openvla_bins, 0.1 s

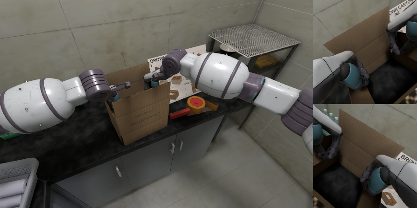R -22 -42 786, -4 79 61, -63 -49 60, 0, tips 20 53 150, 32 64 154, 5 63 154. L -180 23 722, 15 72 67, 33 61 -72, 0, tips 21 -49 153, 30 -64 155, 6 -62 154. Base. Head 6 46. Camera 702, 0 -70 -72

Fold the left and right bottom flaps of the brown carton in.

128 127 127 128 128 128 0 128 128 128 128 128 128 128 128 128 128 127 127 128 128 128 0 128 128 128 128 128 128 128 128 128 128 128 128 128 128
